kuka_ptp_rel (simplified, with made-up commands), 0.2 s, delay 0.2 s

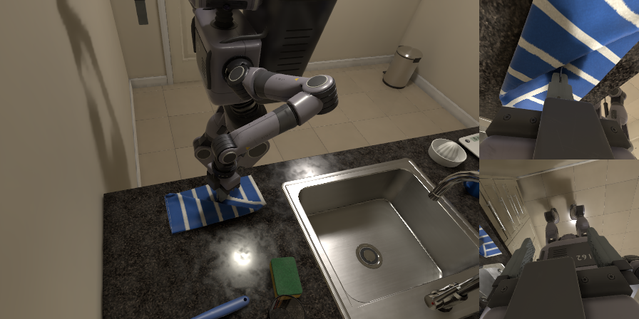R joints 150 -4 -107 57 151 -107 62, 341 23 1274, 0 0 -100, 0 -100 0, 94. L joints 51 127 -70 120 104 -68 20, 195 544 928, 1 0 -100, 42 -91 1, 2. Torso joints 350. Camera 346 1049 1677, -24 -63 -74, -96 28 7

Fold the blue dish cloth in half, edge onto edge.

R: PTP_REL {A1 -0.04, A2 -0.11, A3 -0.01, A4 -0.15, A5 -0.01, A6 -0.05, A7 -0.02}
L: PTP_REL {A1 2.22, A2 2.62, A3 0.40, A4 0.88, A5 2.72, A6 -3.80, A7 -14.17}
L: GRIP(0.3)
